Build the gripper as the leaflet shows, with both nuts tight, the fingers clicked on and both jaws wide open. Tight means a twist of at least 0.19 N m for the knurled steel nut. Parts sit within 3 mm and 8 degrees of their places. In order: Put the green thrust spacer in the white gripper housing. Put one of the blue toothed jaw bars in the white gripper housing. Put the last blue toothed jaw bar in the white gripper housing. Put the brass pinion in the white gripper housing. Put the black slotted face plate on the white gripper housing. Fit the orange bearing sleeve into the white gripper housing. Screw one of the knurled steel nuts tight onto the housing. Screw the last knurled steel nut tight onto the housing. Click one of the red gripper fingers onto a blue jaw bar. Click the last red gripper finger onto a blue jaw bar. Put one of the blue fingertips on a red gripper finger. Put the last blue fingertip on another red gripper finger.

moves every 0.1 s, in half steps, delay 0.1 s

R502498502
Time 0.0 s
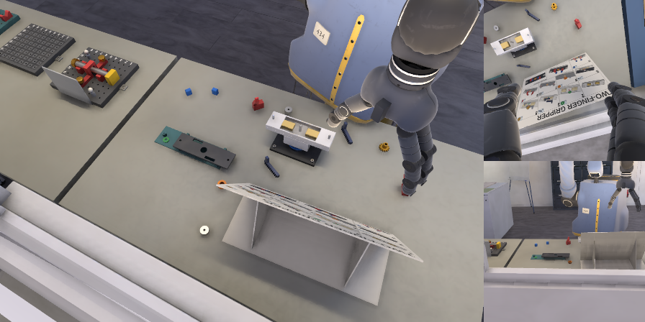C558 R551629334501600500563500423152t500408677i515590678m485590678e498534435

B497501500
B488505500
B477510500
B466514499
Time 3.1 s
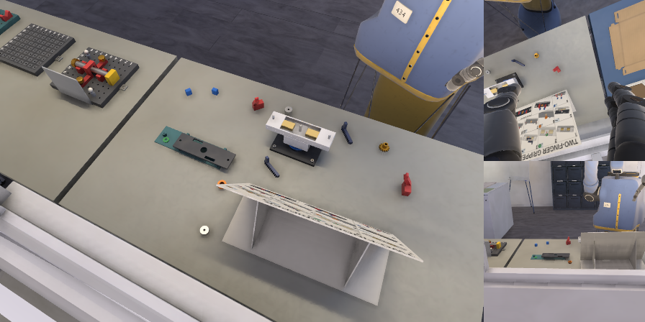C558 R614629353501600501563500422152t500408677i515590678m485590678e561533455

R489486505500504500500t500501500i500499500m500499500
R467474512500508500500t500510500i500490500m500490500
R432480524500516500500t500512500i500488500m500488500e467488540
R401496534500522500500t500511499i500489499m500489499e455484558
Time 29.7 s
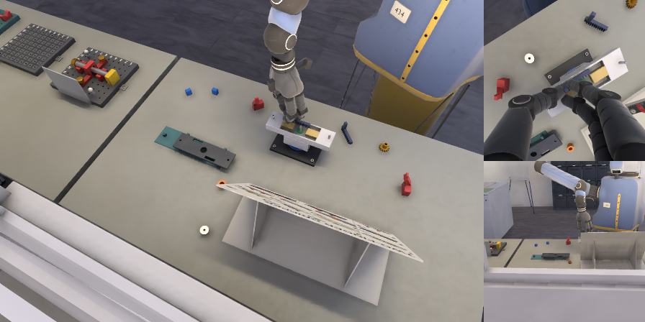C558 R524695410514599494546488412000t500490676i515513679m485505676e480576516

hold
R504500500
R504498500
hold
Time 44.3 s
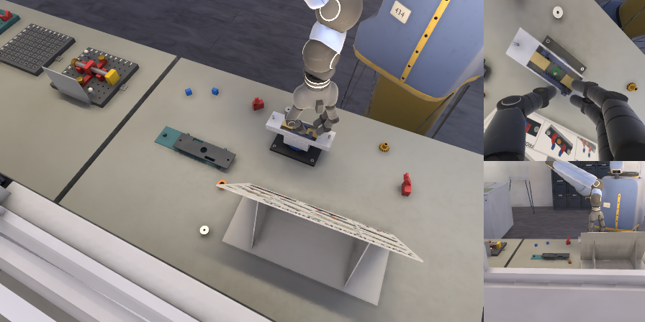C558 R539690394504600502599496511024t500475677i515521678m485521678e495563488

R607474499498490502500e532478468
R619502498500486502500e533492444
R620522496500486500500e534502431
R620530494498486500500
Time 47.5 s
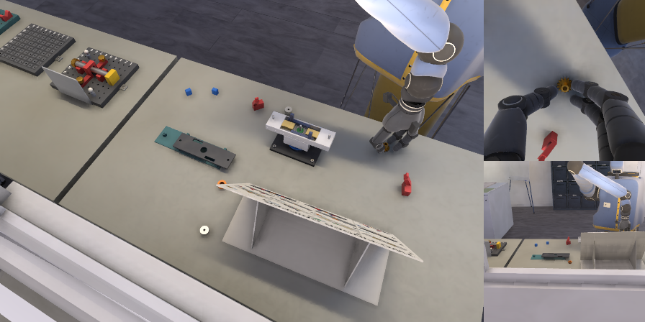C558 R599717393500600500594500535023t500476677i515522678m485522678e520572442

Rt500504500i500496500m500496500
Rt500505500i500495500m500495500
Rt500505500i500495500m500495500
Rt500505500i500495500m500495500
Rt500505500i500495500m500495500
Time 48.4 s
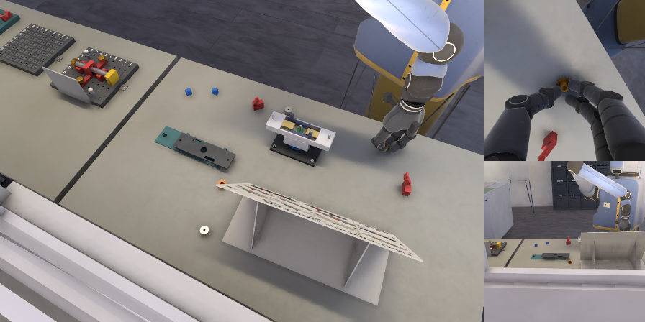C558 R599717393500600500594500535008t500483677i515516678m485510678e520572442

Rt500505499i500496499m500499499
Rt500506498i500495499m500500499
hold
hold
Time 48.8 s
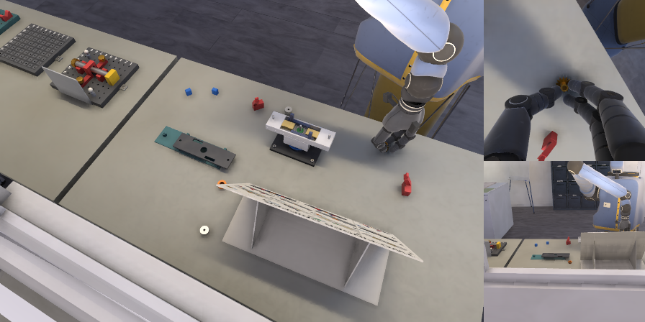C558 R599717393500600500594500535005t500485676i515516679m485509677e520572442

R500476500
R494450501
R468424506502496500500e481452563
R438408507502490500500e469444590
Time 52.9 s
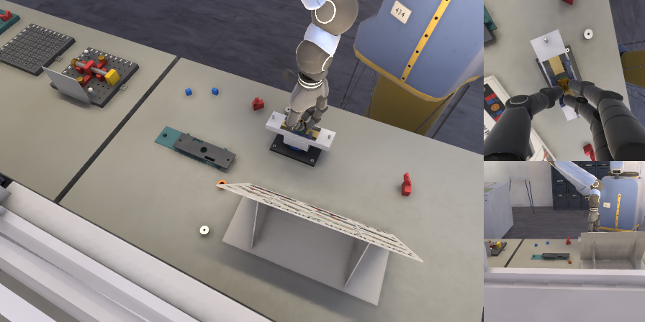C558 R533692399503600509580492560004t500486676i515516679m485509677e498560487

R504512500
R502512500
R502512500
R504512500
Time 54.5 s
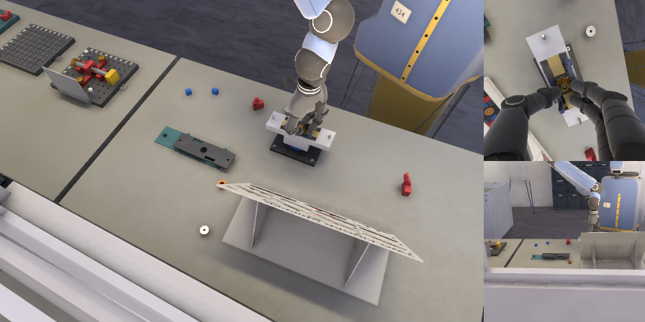C558 R534697399504600509580492560018t500481675i515521678m485521678e497562486

Rt500490503
Rt500489504
R500502500t500488504
Rt500488504
R500500500t500483504i500504500m500505500
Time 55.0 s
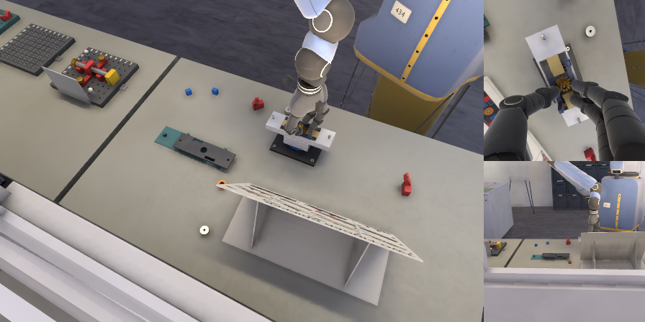C558 R534696399504600509580491560019t500480675i515522678m485521678e497562486

R500480500t500472503i500512500m500513500
R492460497t500460501i500520500m500521500
R457450497498494500500t500477499i500520500m500520500
R417452498496486500500t500496499i500513500m500513500e503478540
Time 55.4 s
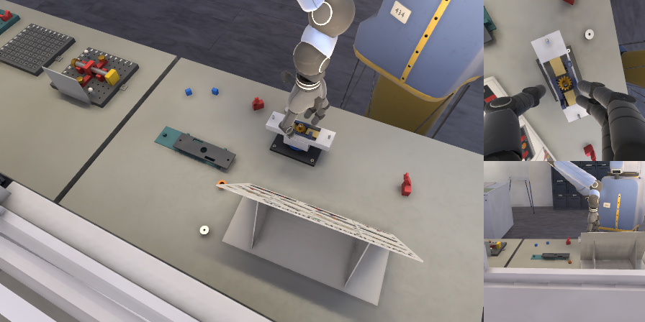C558 R532691399504600509579491560065t500449678i515536678m485537678e498560488

R393470499496482500500t500507499e496488537
R387490498496480500500e489502526
R383506496496480502500e484510518
R385512496494480503500e470532516
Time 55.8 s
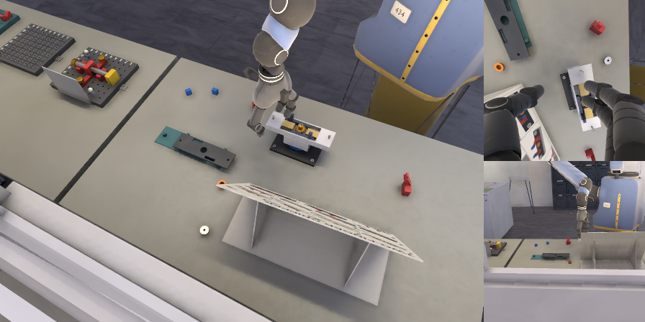C558 R504687398503600506569493572071t500452676i515545678m485545678e496557497

R387518498494480503500e456552515
R385522498497482504500e445568515
R389530497497482504500e454562506
R393540497497482504500e466552500
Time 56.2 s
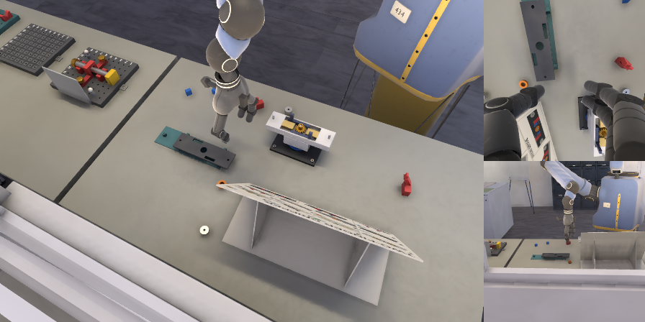C558 R478692397502600503557496582071t500452676i515545678m485545678e486569500

R407544497497484504500e462562501
R421548499497486504500e464562500
R444550501496490502500
R466544498498494502500
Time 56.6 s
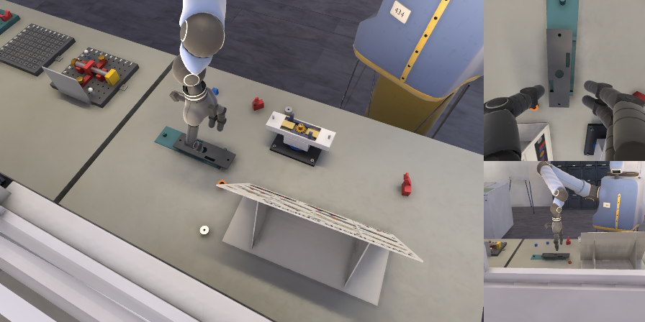C558 R460703397501600500548499587071t500452676i515545678m485545678e480580500

R486534498498496504500
R496524498e484534498
R500512500e482536502
R502506502e484530502
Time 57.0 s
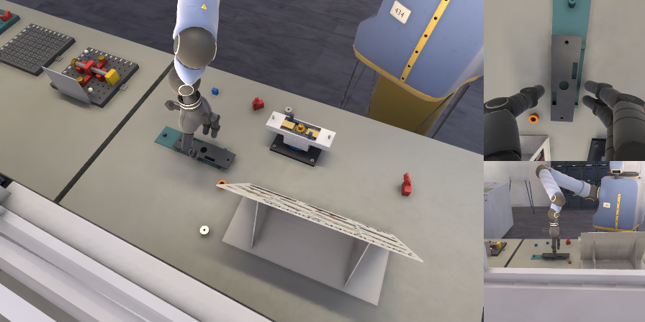C558 R457709397500600500547500588071t500452676i515545678m485545678e478584500

R502500498
hold
R504498500
hold
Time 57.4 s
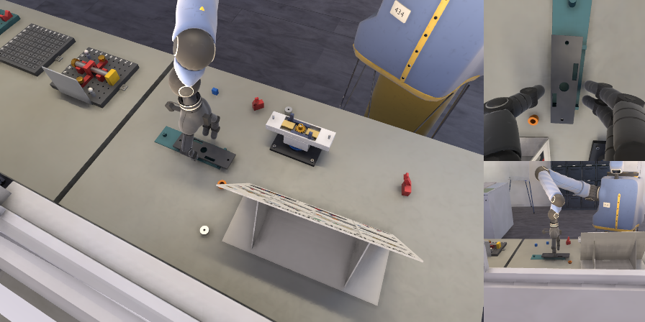C558 R457710397500600500547500588071t500452676i515545678m485545678e476588501

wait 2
R504504498
R504514498
R504522498
R502526498
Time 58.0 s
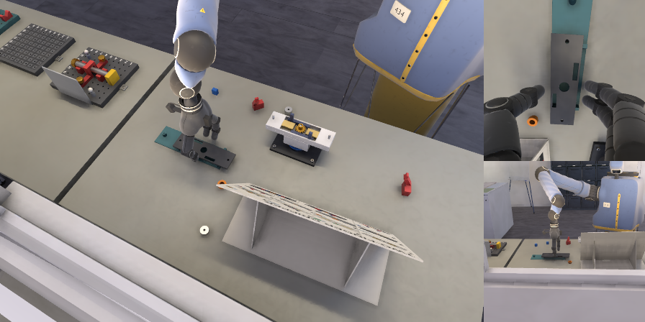C558 R457712397500600500547500588071t500452676i515545678m485545678e476589500

R502520500
R502514500
R504506500
hold
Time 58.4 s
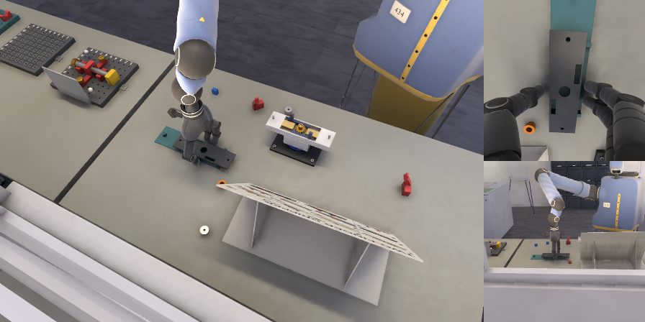C558 R457717396500600500547500588071t500452676i515545678m485545678e475592499

hold
R502498500t500504500i500496500m500496500
Rt500505500i500495500m500495500
Rt500505500i500495500m500495500
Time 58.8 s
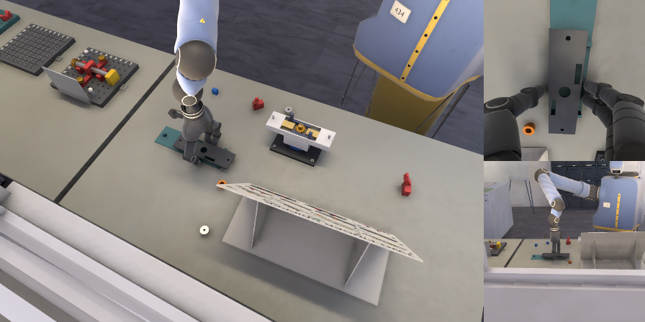C558 R457717396500600500547500588067t500454676i515544678m485544678e475592499

Rt500505500i500495500m500495500
Rt500505500i500495500m500495500
Rt500505500i500495500m500495500
Rt500505500i500499500m500494500
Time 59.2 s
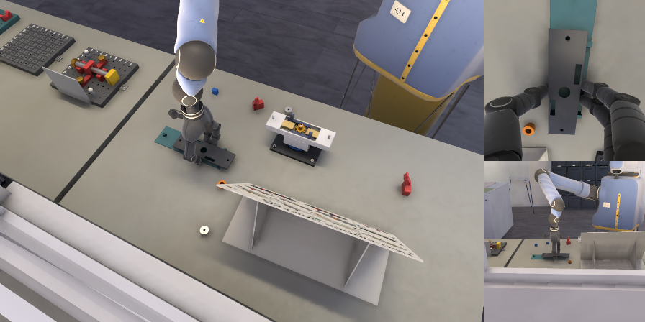C558 R457717396500600500547500588055t500460677i515538678m485538679e474592499

Rt500503499i500497499m500497499
Rt500508498i500493498m500494498
Rt500512498i500490498m500491498
hold
Rt500512497i500490498m500490498
Rt500512497
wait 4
R504494500
hold
hold
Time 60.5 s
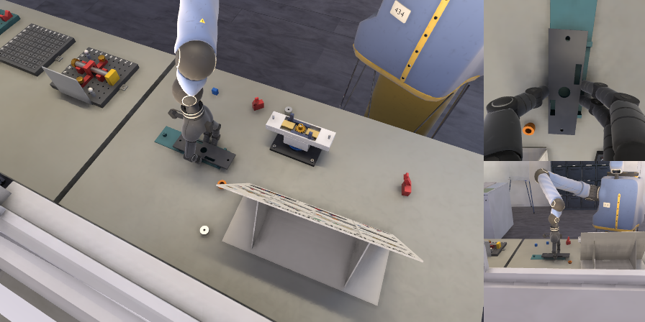C558 R457717396500600500547500588053t500462676i515537678m485537678e474592499

hold
R504474500
R510452501
R532428498
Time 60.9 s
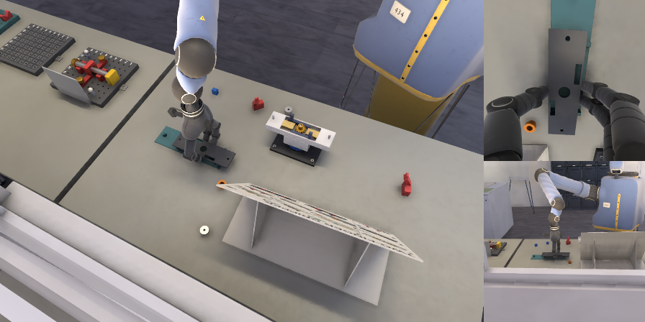C558 R458713396500600499547501588053t500462676i515537678m485537678e475589500

R558416493e520456502
R577420489e524456495
R591434487e521464491
R597448488e519472490
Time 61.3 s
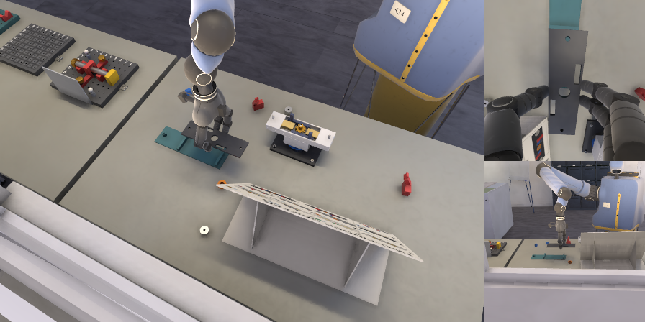C558 R471698395499600499547501588053t500462676i515537678m485537678e479582502

R599454488e516476486
R603462488e516480482
R607466485e517480478
R609474485e517486472
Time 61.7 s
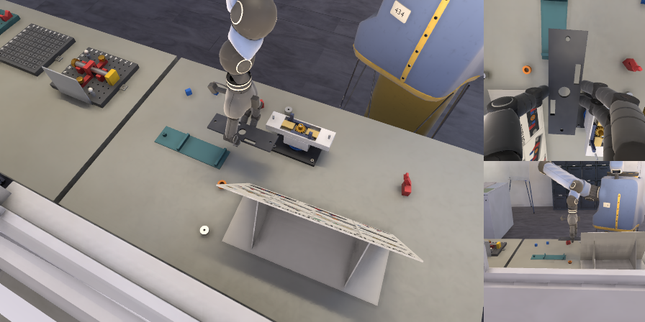C558 R492689392499600499547501588053t500462676i515537678m485537678e483575500

R609480485e517488470
R601488488e514492468
R591494489e512498468
R573502491e507506471
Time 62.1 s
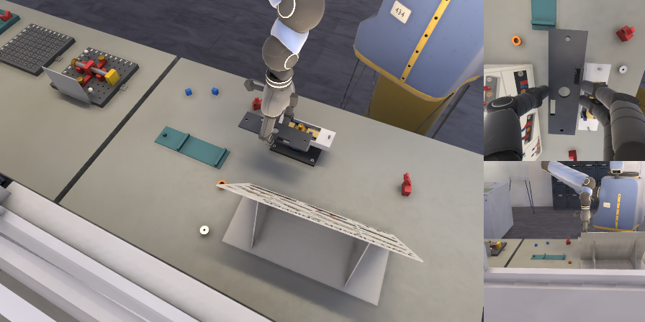C558 R515686389499600500547501588053t500462676i515537678m485537678e488571493

R554510494e503510475
R534514496e498512484
R520514496e495514491
R508508499e493512495
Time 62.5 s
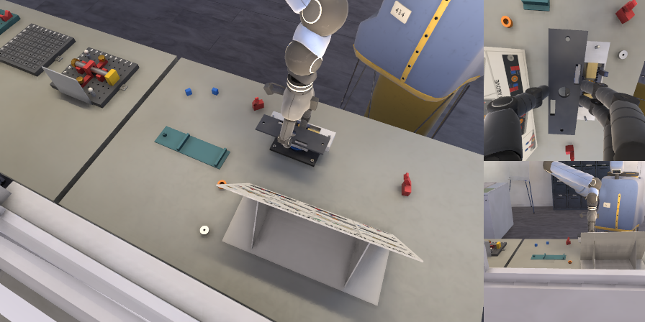C558 R525689388500600500547500588053t500462676i515537678m485537678e489571488

R504504500e496508498
hold
hold
hold
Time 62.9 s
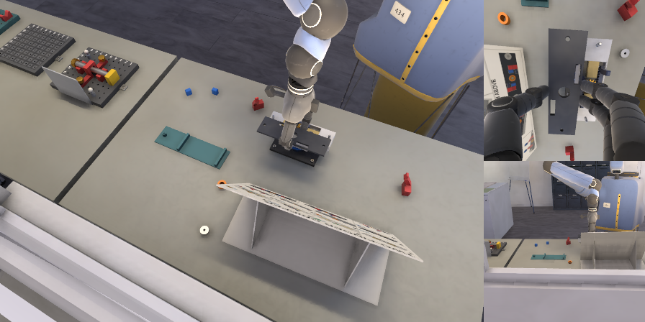C558 R525690388500600500547500588053t500462676i515537678m485537678e489572487

hold
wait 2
R507498509
R513500521
R520500534
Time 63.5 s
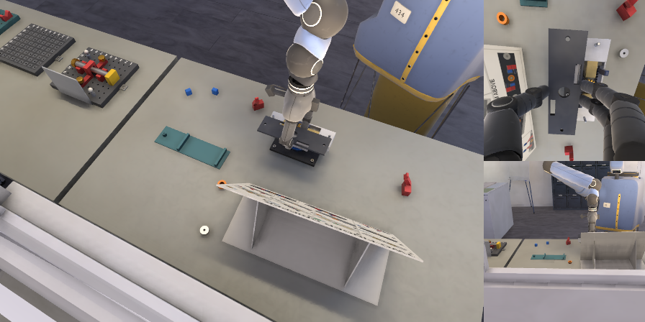C558 R526690390500600500547500588053t500462676i515537678m485537678e488572489

R525500541
R525502541
R522502536500500500500
R517500526
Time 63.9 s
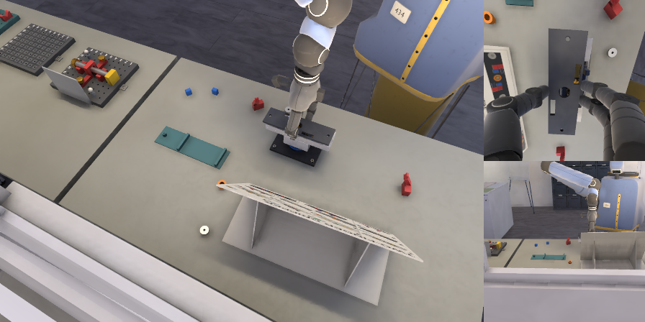C558 R531691399500600499547501588053t500462676i515537678m485537678e486573494

R512500517e495498513
R509498509500500500500
R506498503
R502504502
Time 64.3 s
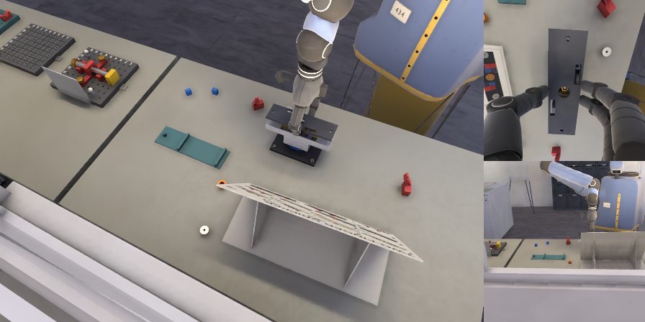C558 R533692401500600499547501588053t500462676i515537678m485537678e486572496

R502512500
R502514500
R504514500
R504514500
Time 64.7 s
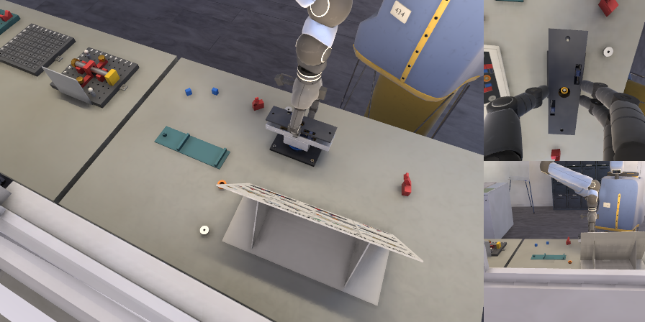C558 R532695401500600499547501588053t500462676i515537678m485537678e485574494

R502514500
R502514500
R504512502
R504506502
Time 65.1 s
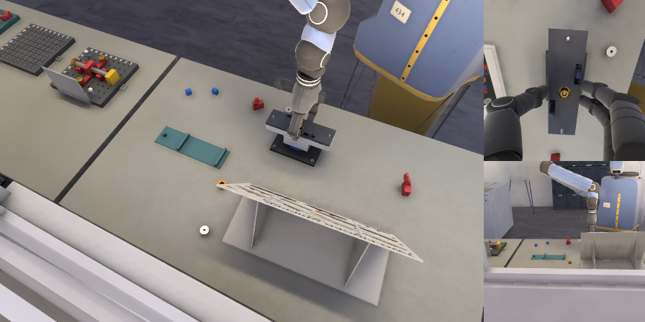C558 R532699401500600499547501588053t500462676i515537678m485537678e484577493

R502500500
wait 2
Rt500506499i500495499m500495499
Rt500499500i500499500m500499500
Rt500498500i500502500m500502500
Rt500498500i500503500m500503500
Rt500497500i500504500m500504500
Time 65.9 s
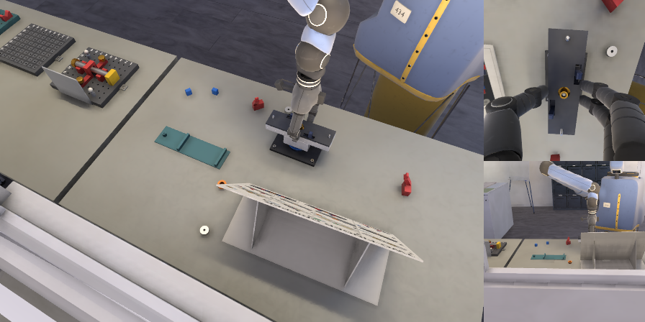C558 R532699401500600499547501588057t500459676i515539678m485539678e484577493

Rt500496500i500504500m500504500
hold
Ri500502500m500502500
hold
hold
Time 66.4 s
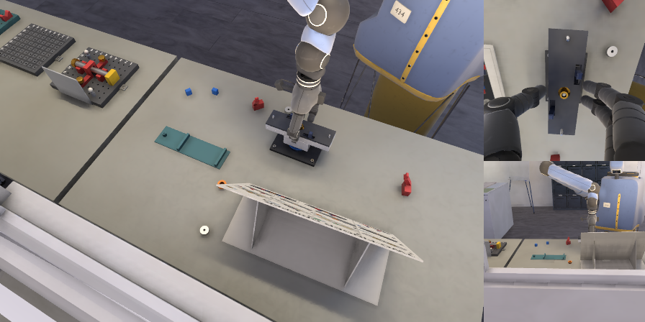C558 R532699401500600499547501588065t500455676i515543678m485543678e484577493

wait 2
R504486500t500508500i500492500m500492500
R504466500t500512500i500488500m500488500
R490448485500508500500t500512500i500488500m500488500e511474511
R467438462500520500500t500503500i500498500m500498500e516474500
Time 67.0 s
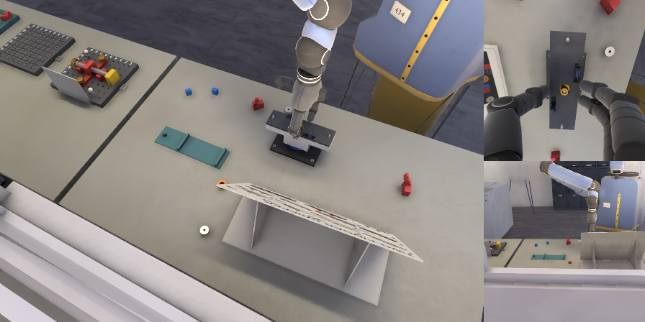C558 R532695401500600499548501588048t500464677i515535678m485535678e484575494

R441452445500522500500t500504499i500497499m500497499e511488489
R418480441502514500500t500503500i500497500m500497500e502506482
R404502443t500504500m500495500e497518478
R401514447500502502500t500503501i500496501e495522474
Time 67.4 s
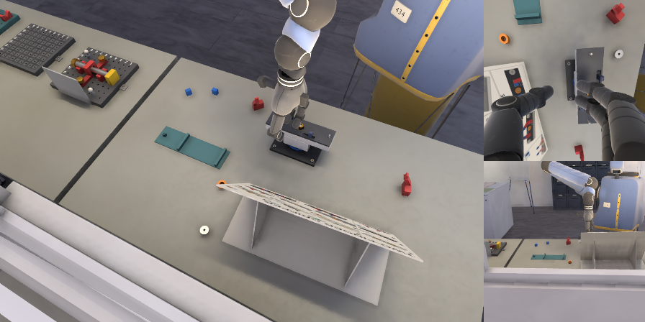C558 R514687387501600500558499581037t500470676i515530678m485529678e487573491

R401520449498502502500t500501500i500499500m500499500e494524470
R403524449t500506498i500495499m500496499e496528464
R407534451t500502500i500498500m500499500e497534458
R407542451t500506499i500496499m500496499
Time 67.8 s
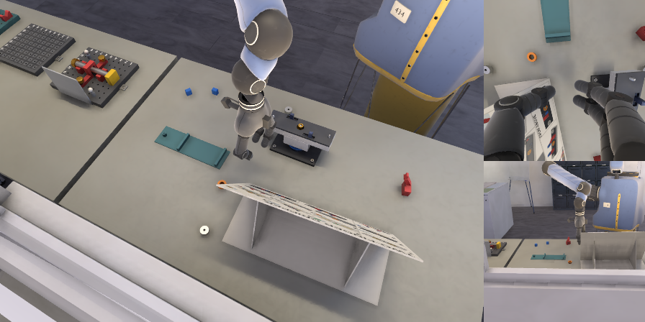C558 R492694376501600500559499581030t500474676i515526677m485526677e486578483

R414546454t500498501i500501501m500500501
R425552463500500502500
R442552471
R463546480498498504500
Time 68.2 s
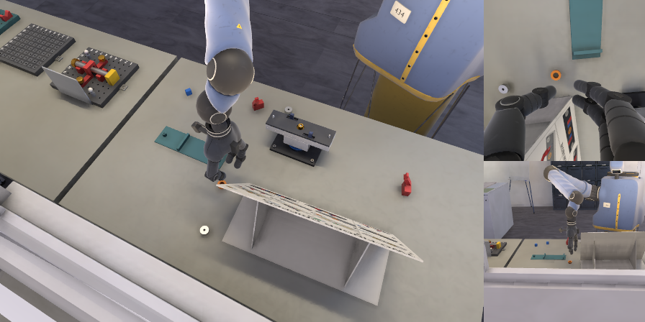C558 R476703369502600501559498581031t500473676i515526678m485526678e486585476

R481540490
R493528495498498502500
R500518498
R502510500
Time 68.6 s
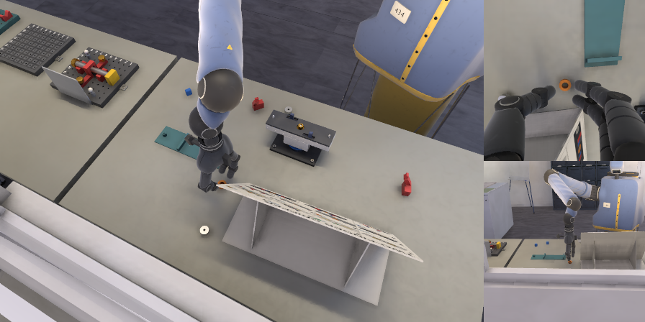C558 R472712366500600500558500581032t500472676i515527678m485526678e485592472

hold
hold
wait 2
R502506498
R502514498e501510490
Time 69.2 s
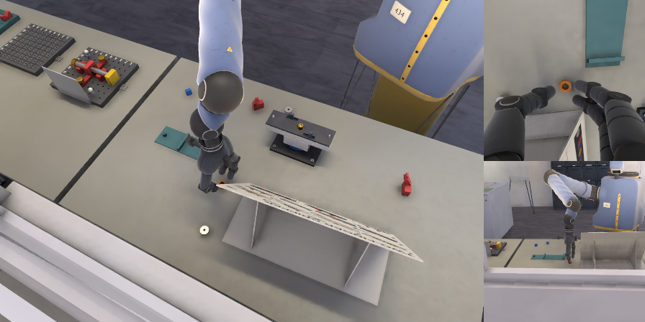C558 R472713366500600500558500581032t500472676i515527678m485526678e484592472

R502522500
R502524500
R502520500
R504512500
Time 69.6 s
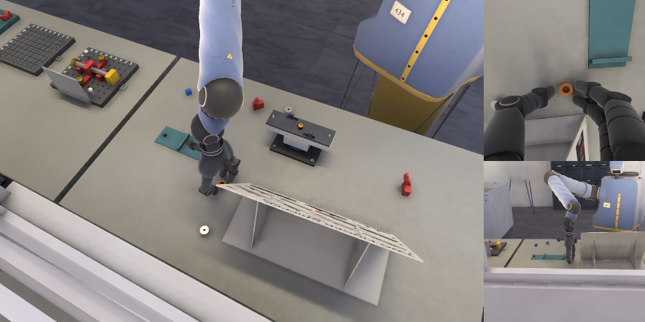C558 R472718366500600500558500581032t500472676i515527678m485526678e484595471

R504506500
hold
R502500500t500504500i500495500m500495500
Rt500505500i500494500
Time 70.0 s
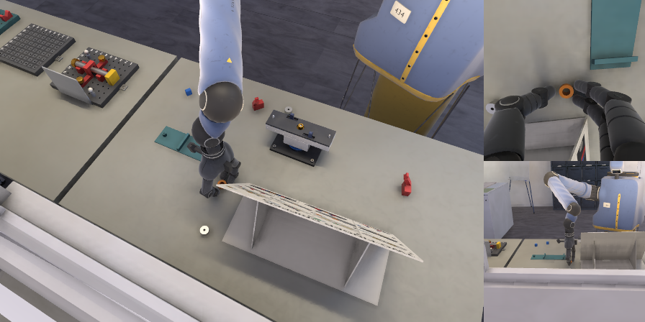C558 R472719366500600500558500581032t500472676i515526678m485526678e484596471

Rm500494500
Rt500505500i500494500m500494500
Rt500504500i500494500m500495500
Rt500505500i500494500m500494500
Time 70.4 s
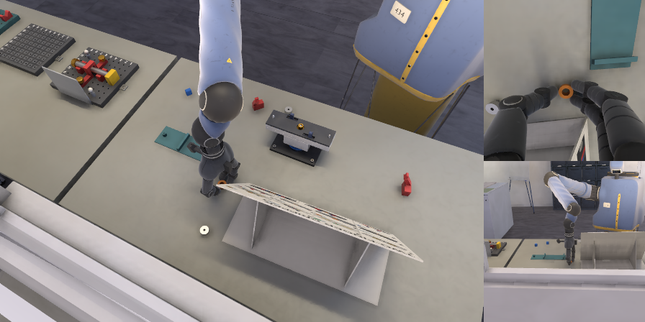C558 R472719366500600500558500581021t500478676i515521678m485521678e484596470

Rt500501499i500498499m500499499
Rt500504498i500497498m500497498
Rt500507497i500495498m500495498
Rt500508497i500494498m500494498
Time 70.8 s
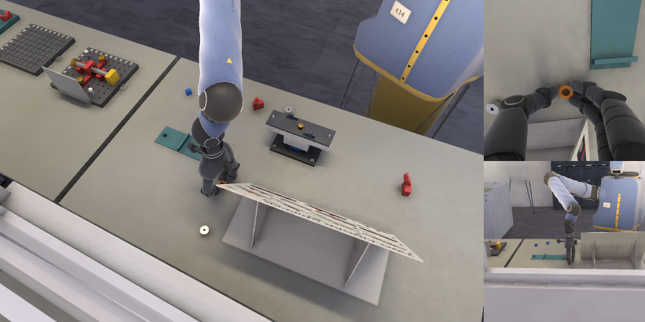C558 R472719366500600500558500581017t500479676i515519678m485519678e484596470

hold
hold
R504478502i500494498
R509454505500502500500
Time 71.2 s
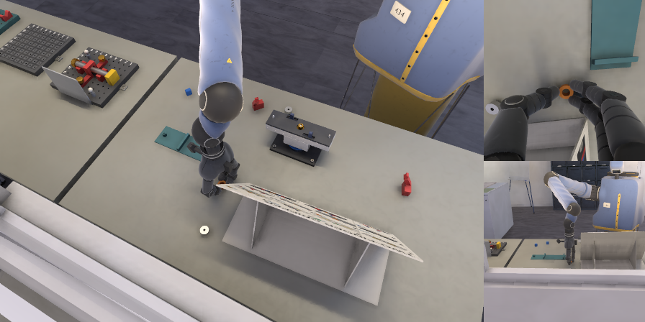C558 R472719366500600500558500581016t500480676i515519678m485518678e484596470

R528428515500504500500
R550414526500508500500
R567416536500512500500e505452540
R578430545500512500500e505456542
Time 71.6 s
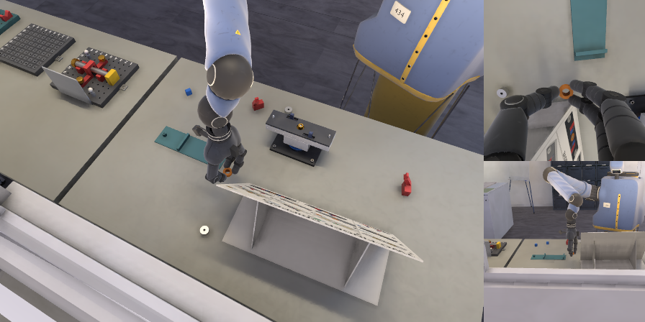C558 R479704370500600499562501579016t500480676i515519678m485518678e484588476

R586444548502514500500
R591452550502516498500e503470538
R593460551502516498500e514450535
R597466553502514498500e516452532
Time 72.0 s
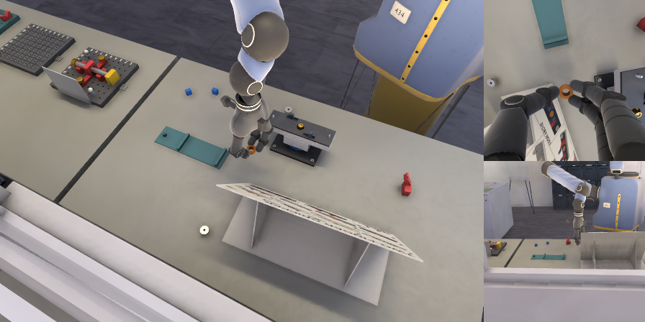C558 R497692381499600499570501571016t500480676i515519678m485518678e485578487

R599470553502514498500e508472531
R597478555502516498500e499488528
R591486551502516498500e497494523
R582496545502514498500e496498515
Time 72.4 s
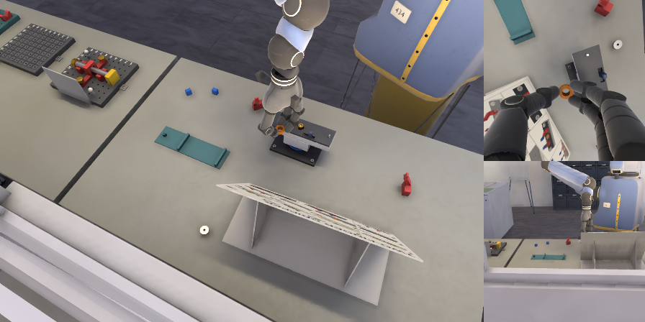C558 R518686393499600499578501563016t500480676i515519678m485518678e488570494

R567504536502510498500
R551510526502508498500
R532516516502506498500
R517518508
